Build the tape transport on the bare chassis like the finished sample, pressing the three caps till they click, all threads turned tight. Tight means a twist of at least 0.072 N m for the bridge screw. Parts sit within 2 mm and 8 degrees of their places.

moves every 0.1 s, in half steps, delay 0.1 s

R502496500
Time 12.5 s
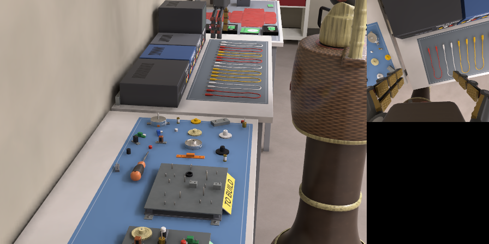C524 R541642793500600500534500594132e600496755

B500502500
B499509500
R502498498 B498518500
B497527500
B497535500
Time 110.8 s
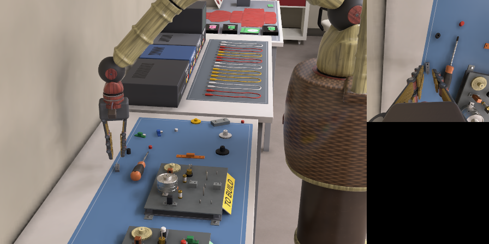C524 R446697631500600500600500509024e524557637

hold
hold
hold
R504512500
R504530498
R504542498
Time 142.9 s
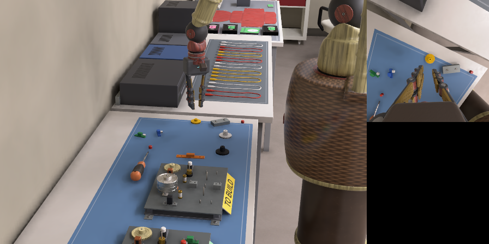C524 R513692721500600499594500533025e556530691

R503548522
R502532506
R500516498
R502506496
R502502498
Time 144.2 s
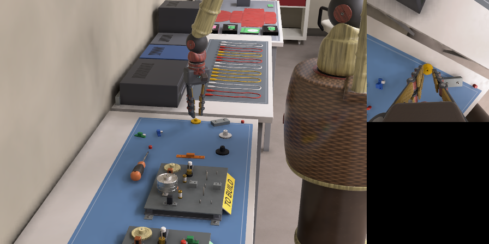C524 R513702726500600500593500536025e554540697

hold
R502496498
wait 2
R500508498
R500520498502498502500
R502524496
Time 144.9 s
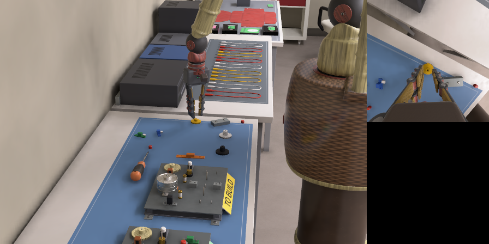C524 R513703726500600500593500536025e553541697

R502516498
R502506498500500500500
hold
hold
R502496498500500500482
hold
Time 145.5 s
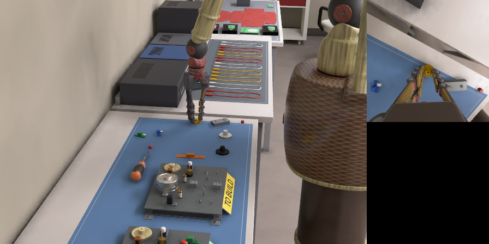C524 R513707726500600500593500537025e552544698

R500498500
hold
hold
R502496498
hold
hold
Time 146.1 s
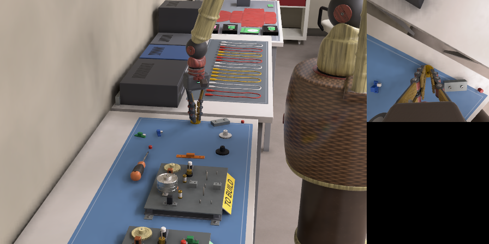C524 R513707726500600500593500537012e552544698

hold
hold
R502476498
R502450494
R501420478500496500500
R504406454500490500500
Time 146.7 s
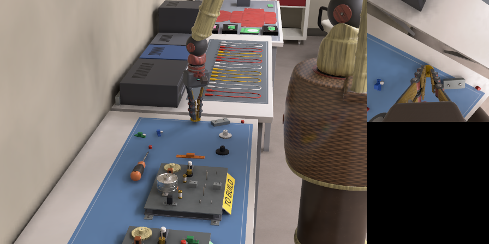C524 R513703725500600500593500537011e554540697

R504414420500482500500
R505438390498476498500
R504468374498472498500
R502488368498472498500
R504498366498470498500
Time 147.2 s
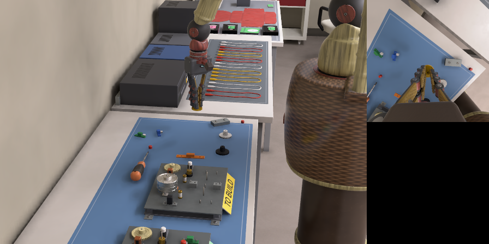C524 R514685704499600501586500552011e557523681

R506500366498470500500
R508498366498470500500
R508498366498470500500
R506498366498470500500
R506500368496470500500
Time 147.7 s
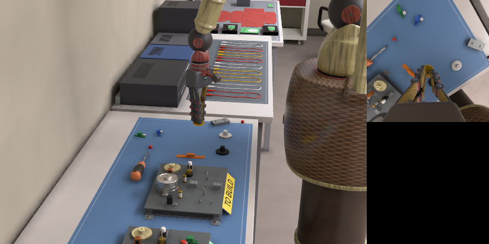C524 R514685669500600501569499573011e555519660

R508500368496470500500
R508500368496470500500
R506498368498472500500
R506498368498470500500
R506498366498470500500
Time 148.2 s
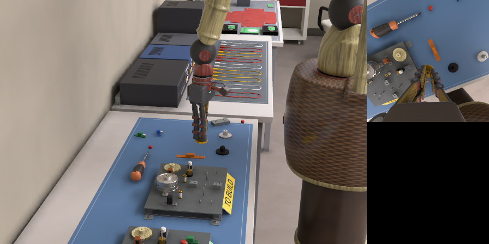C524 R515685635500600501547499588011e555519637

R508500368496470500500
R508506372496472500500
R506516380498474500500
R505528402498478500500
R505540430498484500500
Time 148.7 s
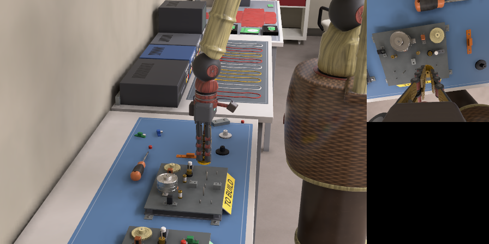C524 R516687601500600501523499597011e556522616

R504540462496490500500
R503530486
R502516498
R504508502
R502502500
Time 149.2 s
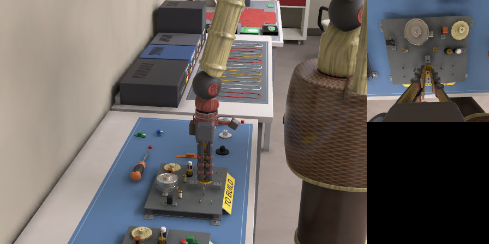C524 R517695591500600500515500599011e553529609

R502500500
hold
R502498500
hold
hold
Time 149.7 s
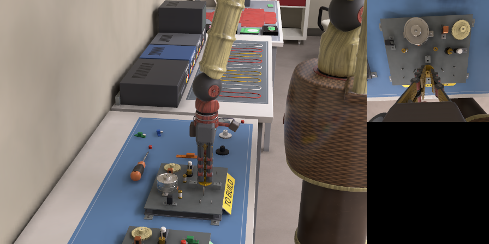C524 R517696591500600500515500599011e553530608

hold
hold
R504496504
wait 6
R504498502
R502500502
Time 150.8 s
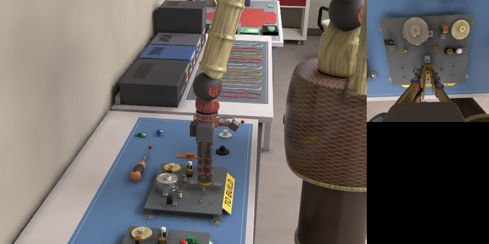C524 R517696591500600500515500599011e553530609

R502502502
R502502502
R504502502502500500500
hold
R502500500500500500500
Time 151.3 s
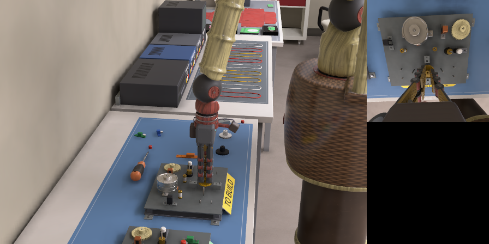C524 R517698591500600500515500599011e552531608

R502502502
R502504502
R502502502
hold
hold
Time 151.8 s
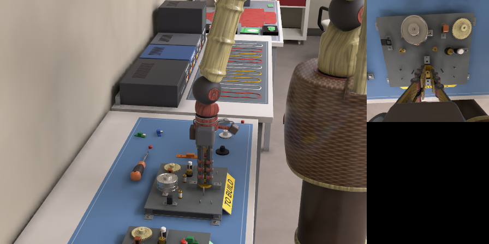C524 R517699591501600500515499599011e552532608

R504504500
R504510502
R502512502
R502506502
R504502500
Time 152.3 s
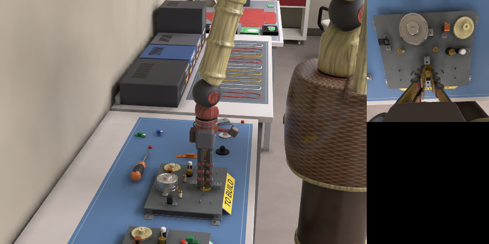C524 R517701591501600500515499599012e551534608

hold
hold
R504500502500500500510
R504500502500500500507
hold
hold
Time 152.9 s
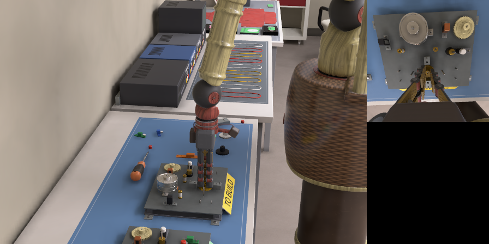C524 R517701591500600500515499599012e551534607

hold
hold
R502486500
R502468500
R502452506500500500508
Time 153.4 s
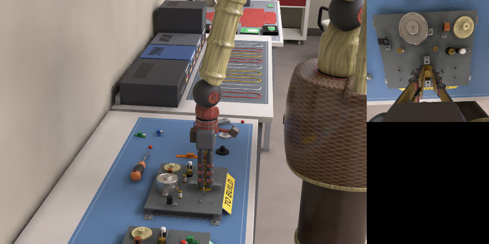C524 R517700591500600500515499599019e551534608

R505446514500504500500
R512450541500512500500
R520464581500522500500
R527478613500528500500
R530490628500532500500
